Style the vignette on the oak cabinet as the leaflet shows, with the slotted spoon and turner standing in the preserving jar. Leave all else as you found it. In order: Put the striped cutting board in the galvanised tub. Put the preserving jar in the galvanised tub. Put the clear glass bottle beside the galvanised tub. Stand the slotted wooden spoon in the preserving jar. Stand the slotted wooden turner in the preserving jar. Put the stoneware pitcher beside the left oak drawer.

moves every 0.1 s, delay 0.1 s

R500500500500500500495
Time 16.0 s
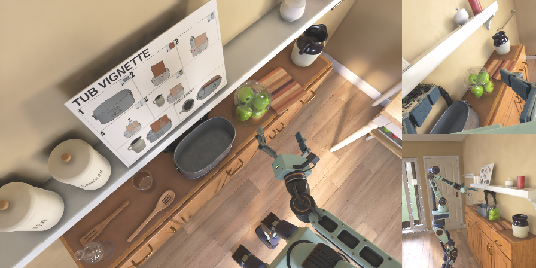C569 R568700330496532595597525496138e619639202

R502503503499502503500
R505507508497506508486
R507512515495510513500
R510515519494514517486
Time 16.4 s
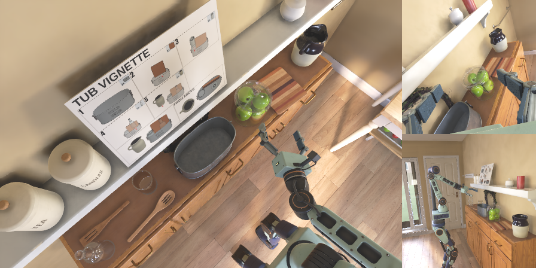C569 R570703334500536593592536486123e616638205

R512517521494516519500
R512518522494516520486
R512519522494516520500
R511518520495516520486
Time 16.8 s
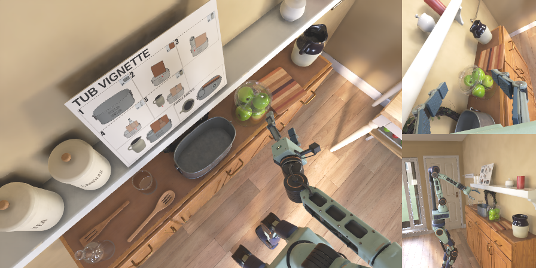C569 R575711343510546588572558462104e607635216

R511517520495517521500
R512518521495517521487
R511518521496517520500
R511517520496517520487
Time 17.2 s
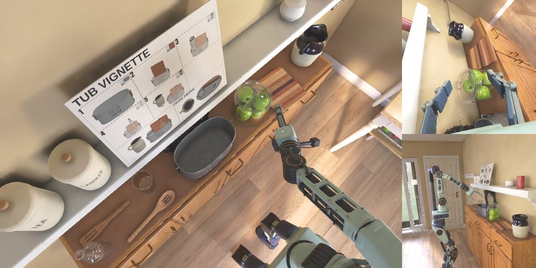C569 R580718352516555582539573443085e598635226

R511517520497517520500
R511517520497517520487
R510517520497517520500
R511516520497517520488
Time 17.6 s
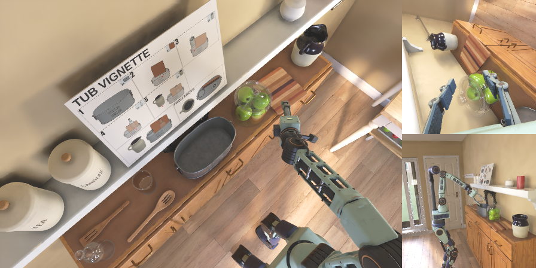C569 R585726361518565574499575434067e591636236

R511517519498517519500
R510517519498518520489
R509517520498518520500
R510516520498518519489
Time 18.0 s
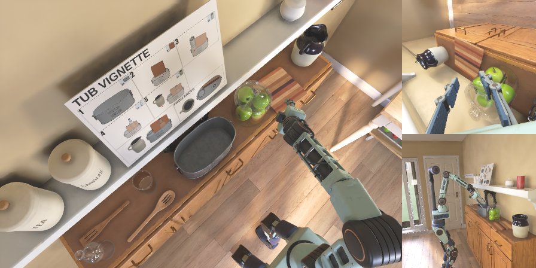C569 R589733370517572567459567438050e587639247

R510516519498518519500
R510516519498518520488
R510516519498518519500
R510516520499519519489
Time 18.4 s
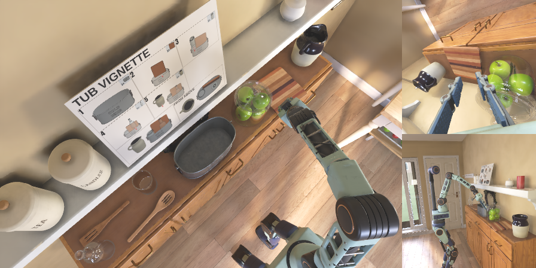C569 R594740378513579561427549452032e589643259

R508516519499519519500
R508515519499519519490
R509515519499519519500
R508516519499519519490
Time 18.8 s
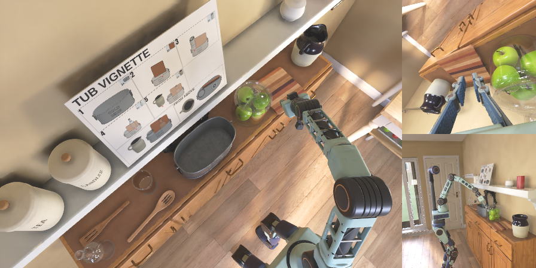C569 R597747387506582556406523477017e592648270

R507515519499519519500
R507515519499519518489
R507515518499518518500
R507515519499519518500
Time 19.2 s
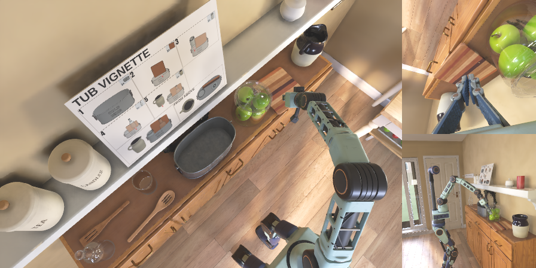C569 R600754395499584554400496505000e597655279

R507515519499520518500
R505516519500520518500
R505515518500519518500
R505515519500519518500
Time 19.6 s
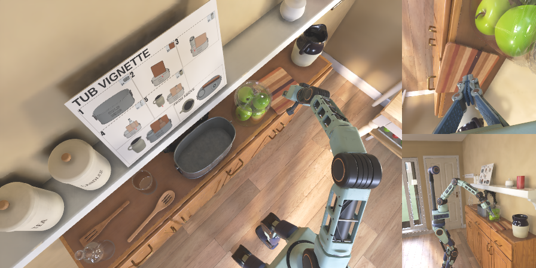C569 R603761403492584554411470534000e601663287

R504515519499520519500
R502516519499520519500
R503515519500520518500
R502516519500520518500
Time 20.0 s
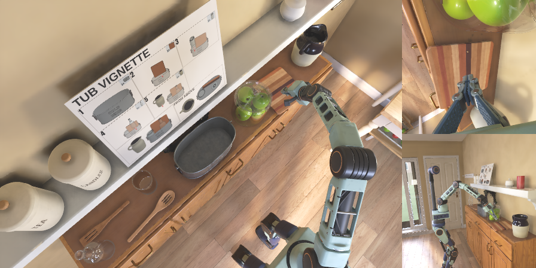C569 R605768412485581556437448558000e605671294

R501515518500519517500
R501515518500519517500
R501512515500516515500
R501510511500512511500
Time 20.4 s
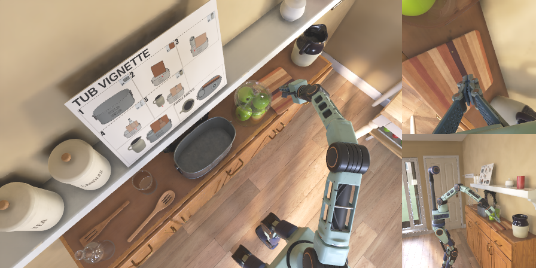C569 R605774419482578560469437572000e608679299

R500505507500507506500
hold
hold
R500500499
